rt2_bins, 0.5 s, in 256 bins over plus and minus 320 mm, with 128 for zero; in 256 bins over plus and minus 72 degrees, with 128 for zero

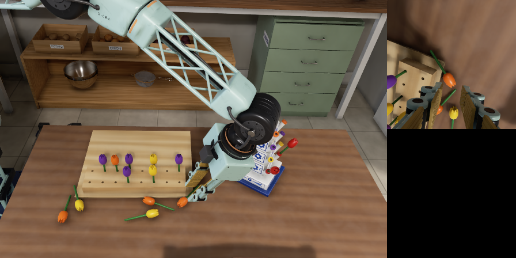R 868 -407 109, -34 18 -92, 14 -96 -23, 34. Base. Camera 792 -1002 870, 8 74 -66, 100 -6 5

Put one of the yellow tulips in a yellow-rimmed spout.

0 95 125 113 105 156 130 206 128 128 128
